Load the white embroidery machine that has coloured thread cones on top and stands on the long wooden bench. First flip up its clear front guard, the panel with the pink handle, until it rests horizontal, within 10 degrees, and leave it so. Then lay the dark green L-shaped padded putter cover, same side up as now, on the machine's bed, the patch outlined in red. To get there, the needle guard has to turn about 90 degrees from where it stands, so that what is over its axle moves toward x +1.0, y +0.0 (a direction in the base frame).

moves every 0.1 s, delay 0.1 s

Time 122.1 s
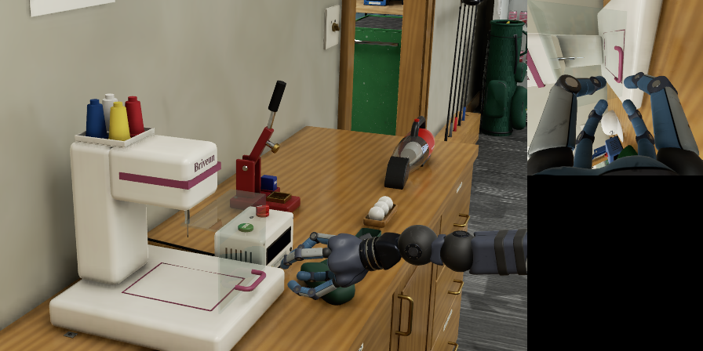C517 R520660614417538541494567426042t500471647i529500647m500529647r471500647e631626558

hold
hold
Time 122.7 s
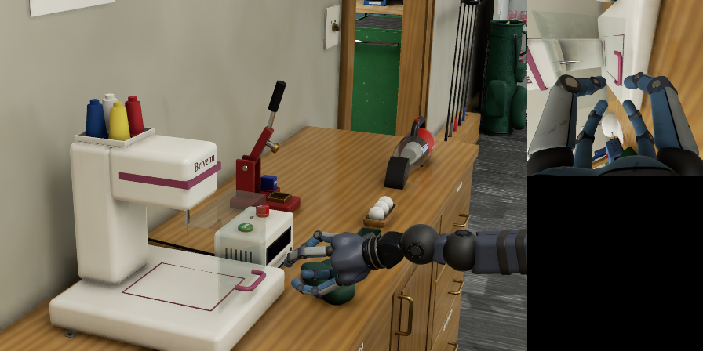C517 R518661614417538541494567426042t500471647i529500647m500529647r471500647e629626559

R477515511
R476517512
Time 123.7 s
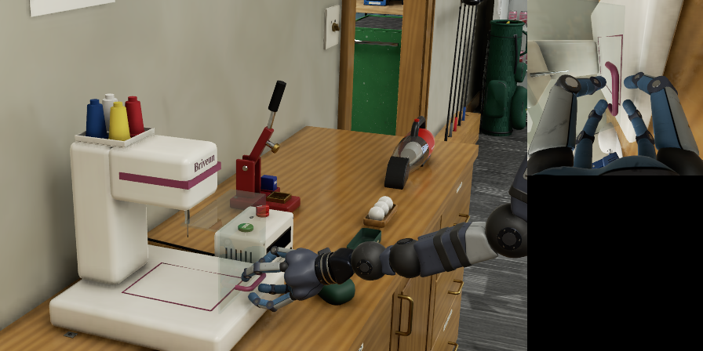C517 R498673623417537541493567426042t500471647i529500647m500529647r471500647e606623570

hold
R500500500
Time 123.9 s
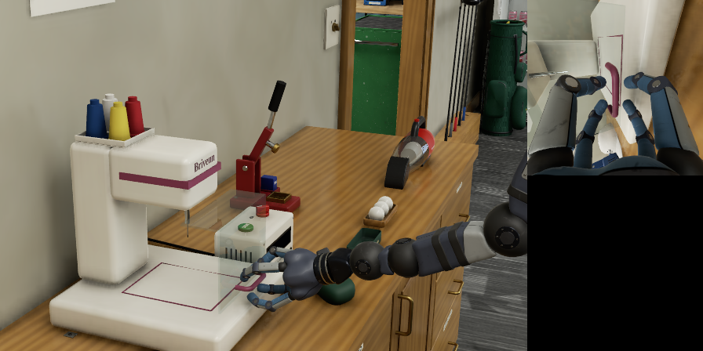C517 R498673623417537541494567426042t500471647i529500647m500529647r471500647e605622570

Rt500510500i491500500m500491500r509500500
Rt500514500
Rt500515500i490500500m500490500r510500500
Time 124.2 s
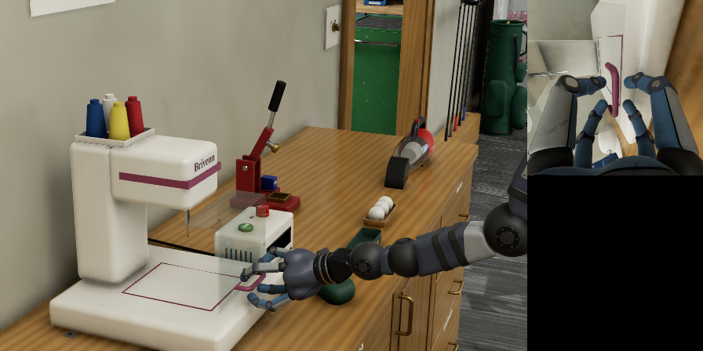C517 R498673623417538541494567426034t500476647i526500647m500526647r474500647e605622570

Rt500518496i489500498m500489498r511500498
Rt500518494i488500497m500488497r512500497
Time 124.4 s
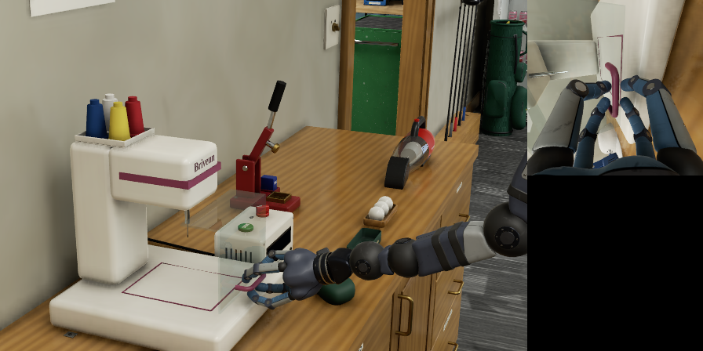C517 R498673623417538541494567426019t500485647i520500647m500520647r480500647e605622570

Rt500517493i487500496m500487496r512500496
Rt500521488i487500495m500488495r512500495
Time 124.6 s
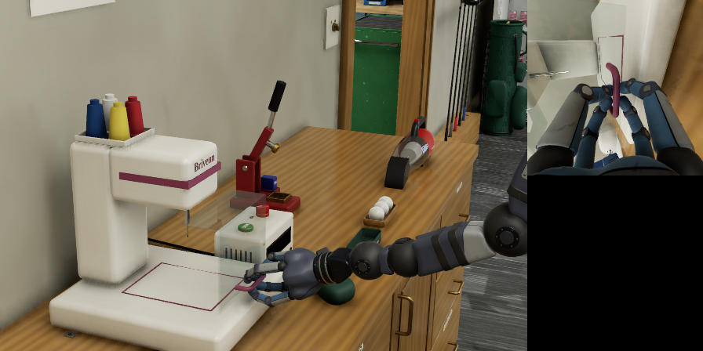C517 R497672624417537541493567426004t500493645i514501646m500513646r487500645e605622571

Rt500522486i487499494m499487494r512500495
Ri488497494m499487494
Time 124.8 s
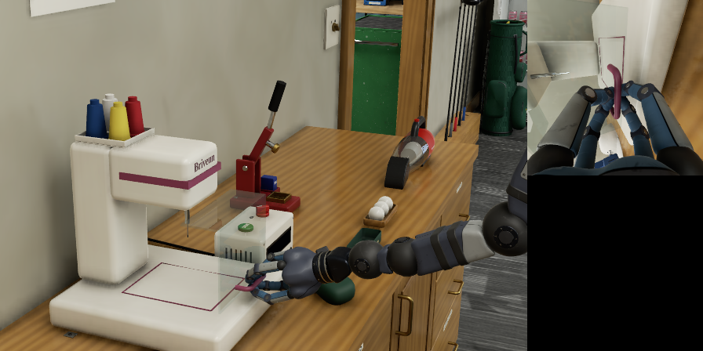C517 R497672624417537542493567426000t500496644i512502646m501511645r490502645e604622571

Rm498487493r511498495
Rt500519487i489495494
hold
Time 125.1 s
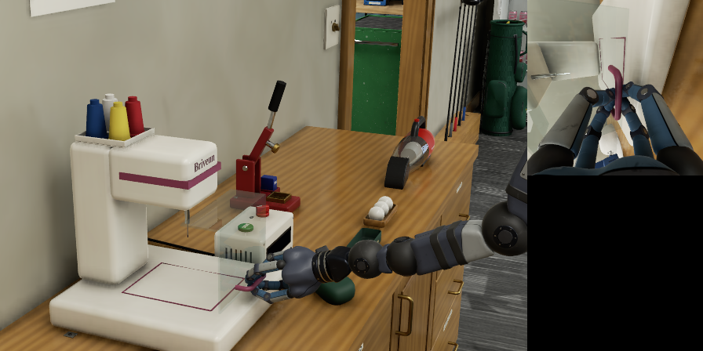C517 R497672625417537542493567426000t500497645i511502646m501511645r490503645e604622571

Rm497488494
R503502495
R509496493499499498500
R516489490498499497500
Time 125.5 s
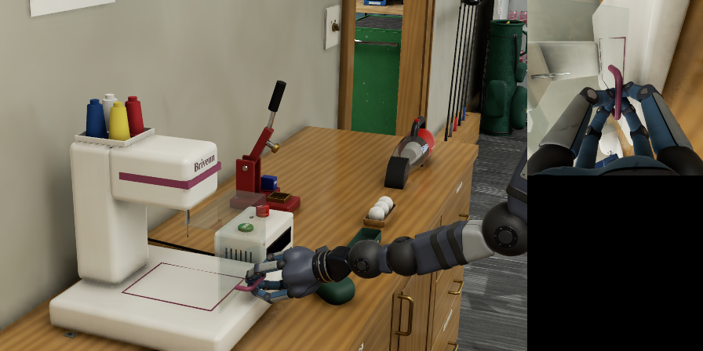C517 R497672624417537541493567426000t500497645i512502646m501511646r490503645e604622571

R522480487498500496500
R523476488498500495500
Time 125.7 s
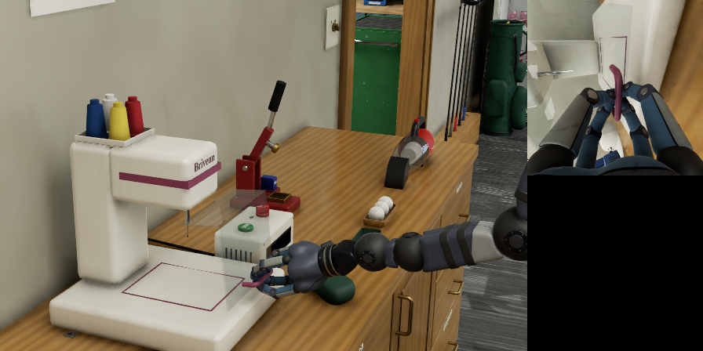C517 R502667622418540541496566425000t500498644i511501645m500510646r490503645e611624567

R522472488498500495500
R520469490498500495500
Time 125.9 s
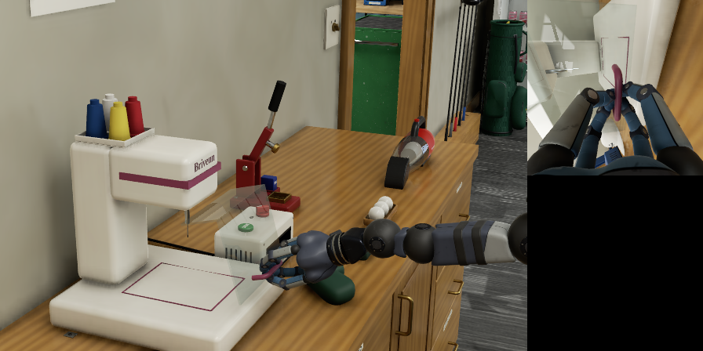C517 R506661620420544540498566425000t500498644i511501645m500510646r490503645e616625565

R518467491498500496500
R515465492498500496500
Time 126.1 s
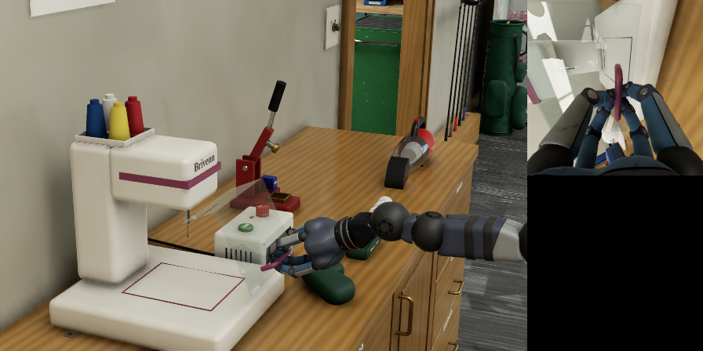C517 R510653619421547540500565424000t500498644i511501645m500510646r490503645e619625563

R512464494498500495500
R509463495498500495500
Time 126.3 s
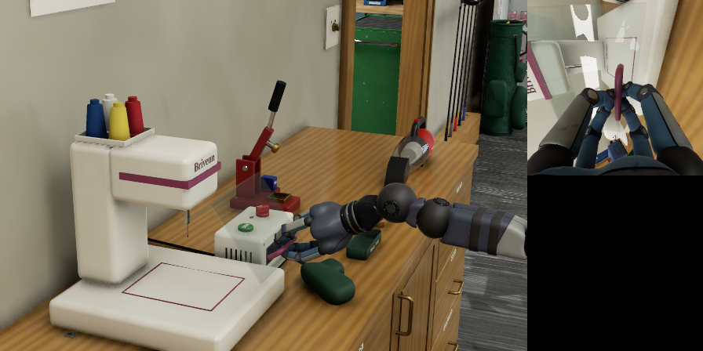C517 R512646618423550539502564423000t500498644i511502645m500510646r490503645e620625563

R505461497498500495500
R502461498497500495500
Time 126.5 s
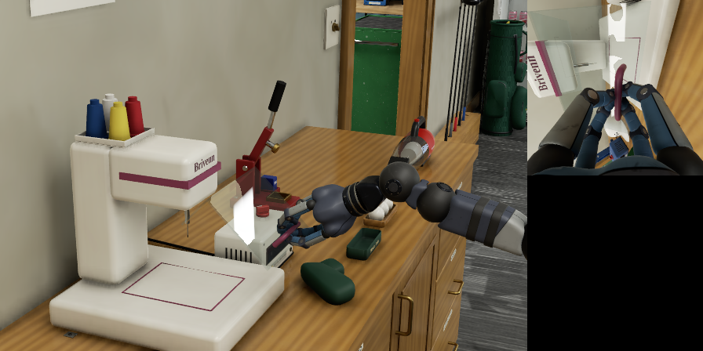C517 R513640617424552538504563422000t500498644i511501645m500510646r490503645e619625564

R498460500497500496500
R495461501498500496500
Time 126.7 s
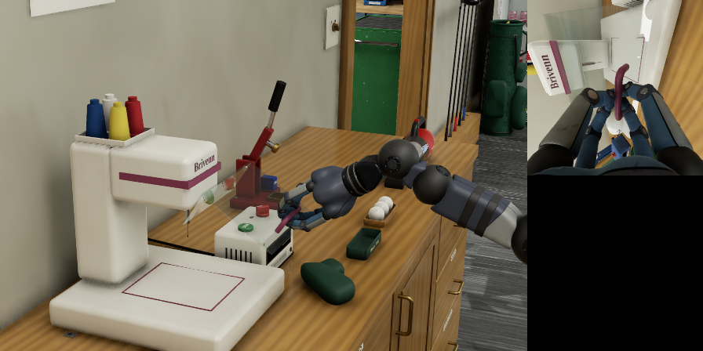C517 R512630617426556537506560421000t500498644i511502645m500510646r490503645e612624567

R491461504498500495500
R488463505498500495500
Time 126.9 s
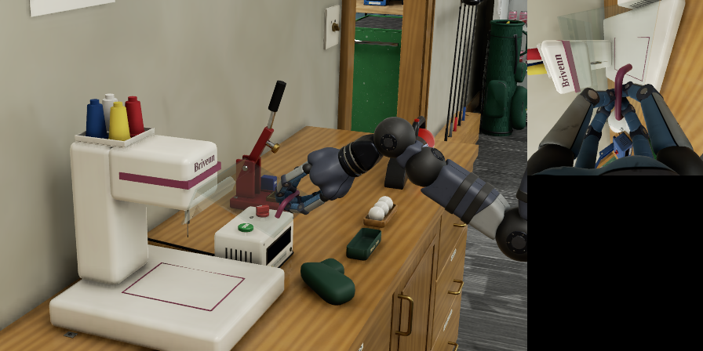C517 R511622618428559536508559420000t500499644i511502645m500510646r490503645e605622571

R487466505498500496500
R488472505498499497500
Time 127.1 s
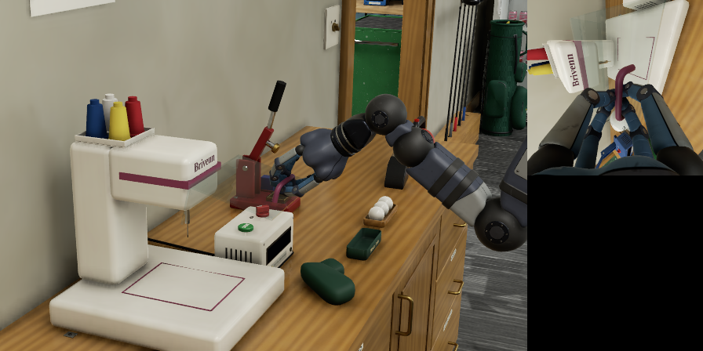C517 R508615619430562535510558419000t500499644i511502645m500511646r490503645e598619574

R489479504499499498500
R492485503499500498500
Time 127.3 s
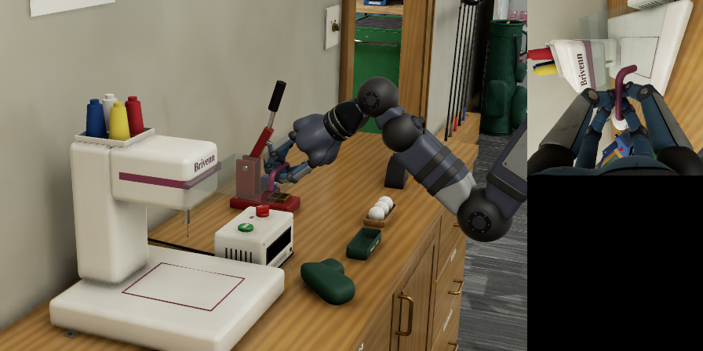C517 R505610620431563534512557419000t500499644i511502645m500511646r490503645e592617577

R496492502
hold
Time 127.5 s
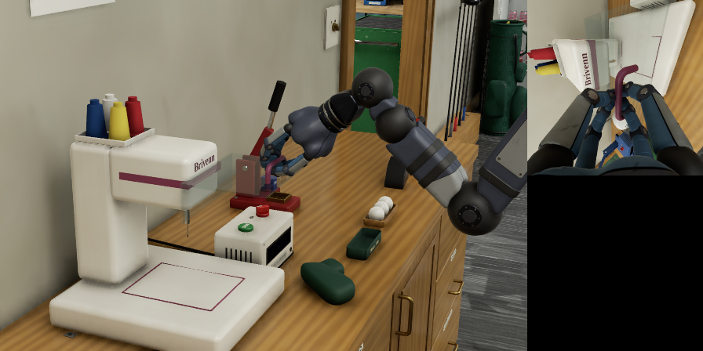C517 R504609621432565534512556418000t500499644i511502645m500511646r490503645e590615578

hold
R502499499t500501498i500498501m500501501r499497501
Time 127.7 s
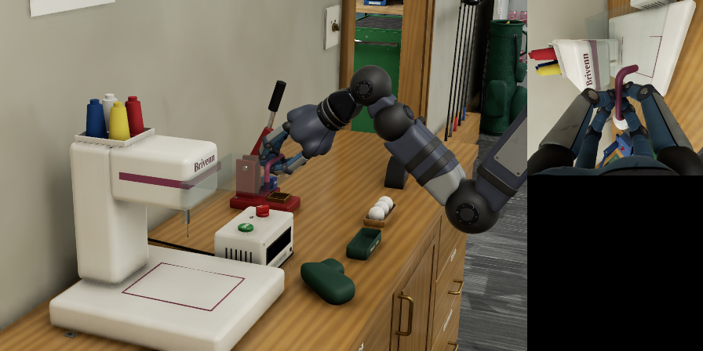C517 R504609621432565534512556418000t500499644i511502645m500511646r490503645e590615578

R503498499t500486503i504498502m500505501r495497502
R504497498t500483502i507498501m500508501r491497501
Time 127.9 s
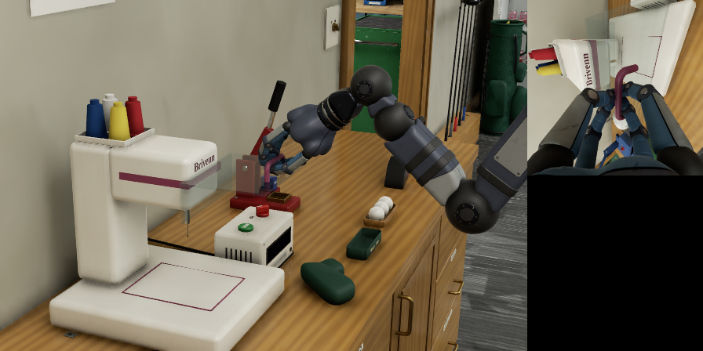C517 R504608621432565534512556418001t500495645i513502647m501512647r488502646e590615578

R505496498t500483502i510498500m499511500r490498500
R512492494502500503500t500486501i513498499m499514499r488500500
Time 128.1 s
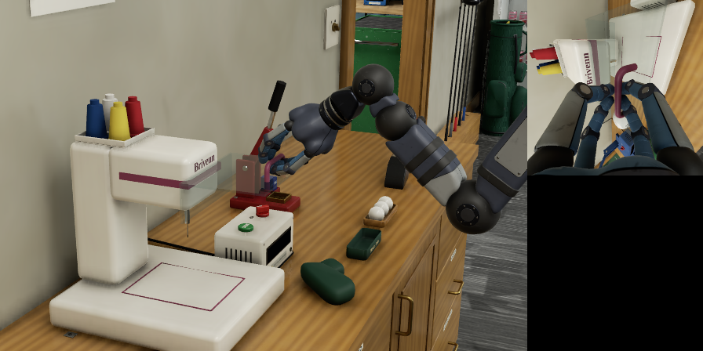C517 R505608620431564534512556418019t500483646i518501647m501518647r483500646e590615578

R520490490503500506500t500488500i515498498m499516498r489500500
R528500486505500510500t500489500i515498498m499516498r488500500
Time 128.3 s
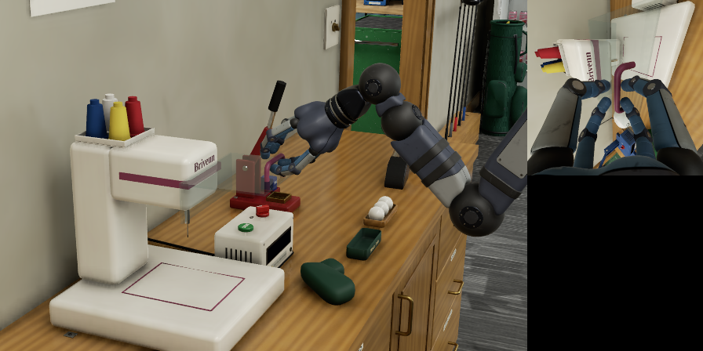C517 R510605618429561535510558419035t500475647i526500646m500527646r476500646e594617576

R531511484506500513500t500489500i511500500m500511500r488500500
R528517486505501511500t500489500i509501501m500508501r488500500
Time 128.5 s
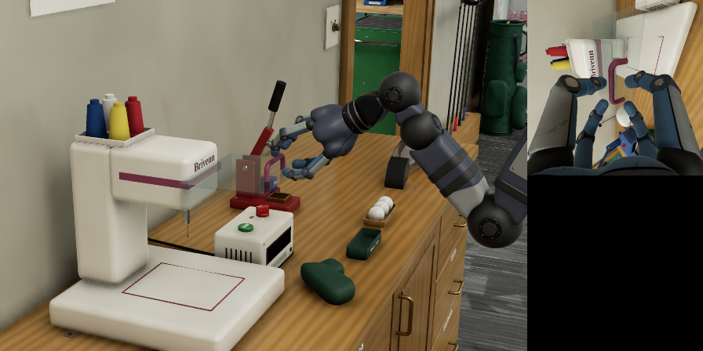C517 R516607615423552538504563422051t500468647i535499645m500535645r469500646e605622570

R519518492503501508500t500489500i508501501m500508501r488500500
R513519493503500506500t500489500i510500501m500509501r488500500
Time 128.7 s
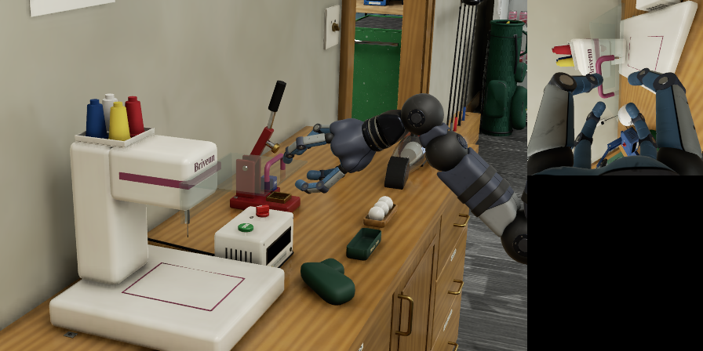C517 R520610613421546540499564424061t500461647i539500646m500539646r462500647e615625565

R513521492503500506500t500489500i511500500m500511500r488500500
R512532493502500505500t500489500i512500500m500512500r488500500
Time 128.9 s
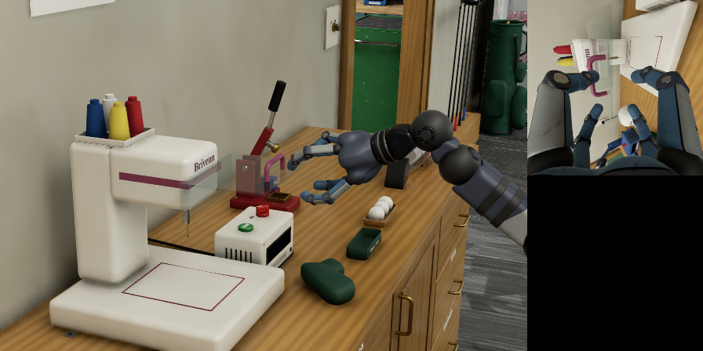C517 R523615611419542541497566425074t500455647i545500647m500545646r455500647e623626561

R510545495501500503500t500489500i512500500m500512500r488500500
R507552497t500488500i512500500m500512500r488500500
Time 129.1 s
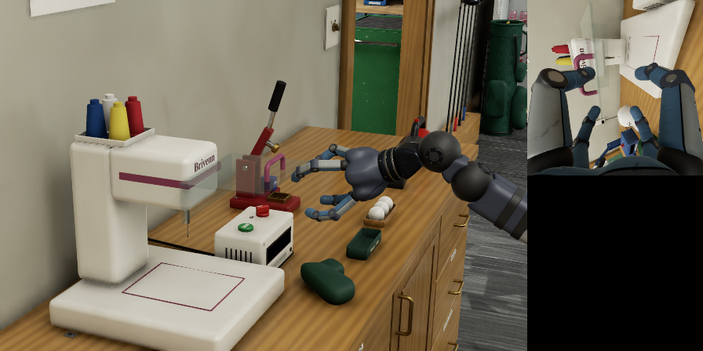C517 R525621611418540541495566425085t500450647i550500647m500550646r450500647e628626559

R503553500500500500500t500488500i512500500m500512500r488500500
R507548508499505498500t500489500i512500500m500512500r488500500
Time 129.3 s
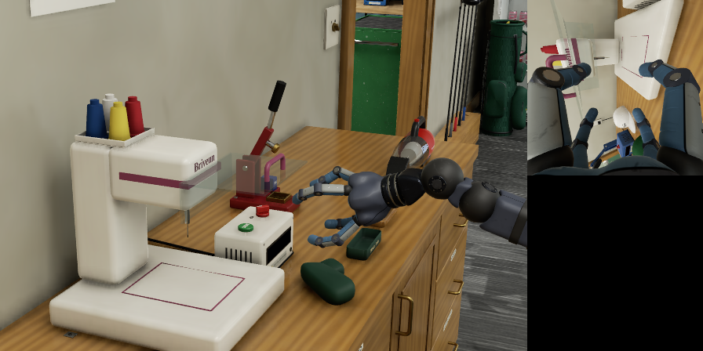C517 R526636610418540541495567425103t500440647i559500647m500559646r441500647e636625555

R514540516498511498500t500489500i512500500m500512500r488500500
R521533521497515498500t500489500i511500500m500511500r488500500
